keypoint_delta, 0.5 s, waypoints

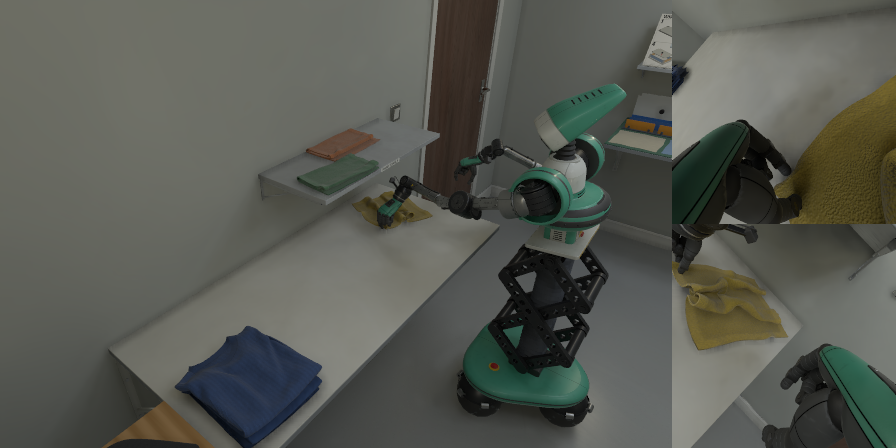R 578 1021 2010, -11 99 6, -90 -13 42, 28, tips 15 17 125, 15 76 125, 6 44 74, -10 40 66, -21 39 60. L 201 1153 1833, 1 100 1, 89 -1 45, 13, tips 14 -25 125, 15 -62 126, 6 -44 75, -10 -40 66, -22 -39 60. Base. Camera 1170, -1 53 85, 100 2 0

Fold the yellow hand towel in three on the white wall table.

R499500500497500502505501499t500500500i500500500m500500500l499500500 L504504501488501494510500505t501490500i502512499m500500500r500500500l500500500 B500500500
